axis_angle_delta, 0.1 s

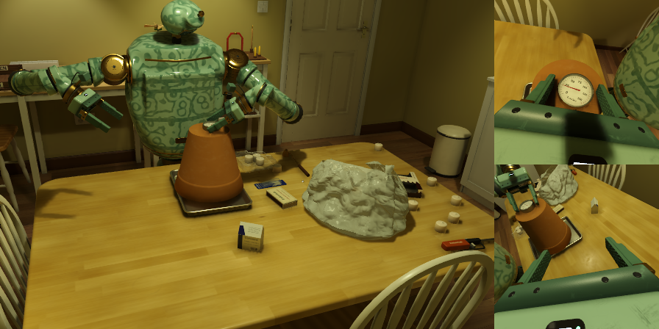R 459 -287 325, 35 74 -57, 91 -42 0, 104. L 407 46 266, -23 -80 -55, -97 25 3, 79. Base. Camera 1797 -364 810, -84 33 -43, 35 94 4

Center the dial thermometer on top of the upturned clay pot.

right position: 0.0 0.0 0.0
left position: 0.0 0.0 1.0; rotation: -0.98 -0.20 0.00 0.7
base: 0.0 0.0 0.0
